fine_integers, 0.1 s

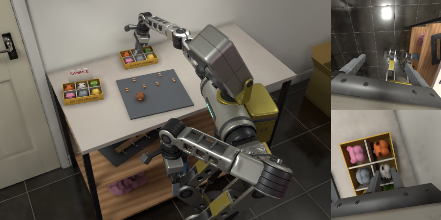R 276 -777 839, 24 -2 -97, 13 -99 5, 30. L 317 251 1066, 0 0 -100, 0 -100 0, 110. Base. Camera 488 926 2028, -16 -70 -69, -98 21 1
27554,-77730,83934,30744,2131,3751,2950,31672,25061,106630,31415,0,1,11000,0,0,0

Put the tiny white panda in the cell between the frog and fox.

27558,-77728,83865,30748,2130,3739,2888,31671,25049,106632,31417,0,-1,11000,-3,1,-3
